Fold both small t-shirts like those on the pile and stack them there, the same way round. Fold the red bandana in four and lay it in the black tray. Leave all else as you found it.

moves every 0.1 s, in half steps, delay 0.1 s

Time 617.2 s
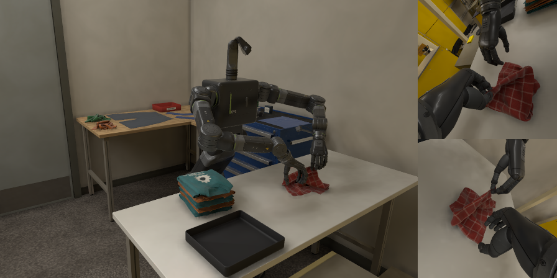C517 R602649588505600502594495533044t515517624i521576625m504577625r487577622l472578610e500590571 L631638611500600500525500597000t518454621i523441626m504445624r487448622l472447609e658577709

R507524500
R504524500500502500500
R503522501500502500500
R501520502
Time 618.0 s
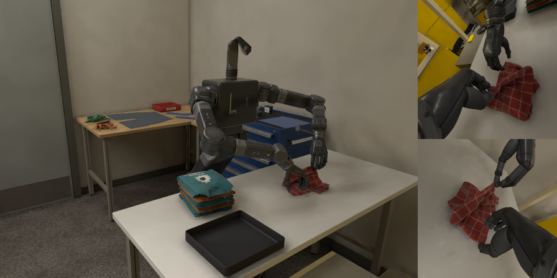C517 R603656588505600502595495531044t515517624i521576625m504577625r487577622l472578610e503594573 L631638611500600500524500597000t518454621i523441626m504445624r487448622l472447609e658577709

R498496501
hold
R498498501
R498502501
R500508500
R500512500
R501514502
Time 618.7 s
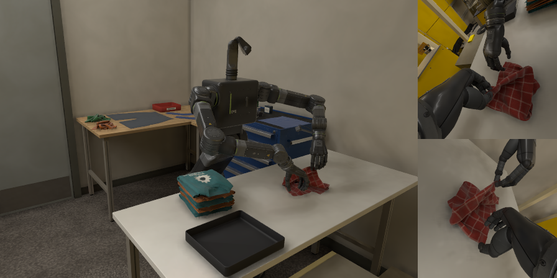C517 R604657588505600502595495531044t515517624i521576625m504577625r487577622l472578610e503595573 L631638611500600500524500597000t518454621i523441626m504445624r487448622l472447609e658577709

R501514502
R502514499498500501500
R502514499
R502510499t500502500i500498500m500498500r500498500l500499500
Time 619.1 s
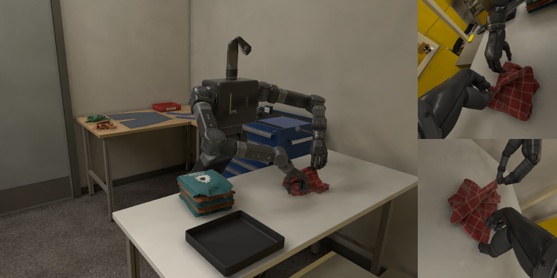C517 R604660588504600501595495531044t515517624i521576625m504577625r487577622l472578610e504596574 L631638611500600500524500597000t518454621i523441626m504445624r487448622l472447609e658577709

R501506502t501506500i500497500r500494500l500494500
R501502502t501516498i500492499m500496499
R502502503t502525494i500488497m500494498r500495500
R504502502t502524493i500487497m500492498r500496500l500497500
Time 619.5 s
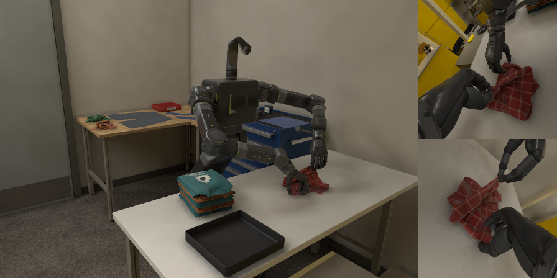C517 R605661588504600501595496531030t516527623i521570625m504573625r487572622l472573610e505597575 L631638611500600500524500597000t518454621i523441626m504445624r487448622l472447609e658577709

R504500502t501516495i500490498m500492499r500495500l500495500
R504498502i499493499m500494499r500495500l500495500
Rt500503500m500495500r500495500l500495500
R504496502t500502501i500496500r500495500l500495500
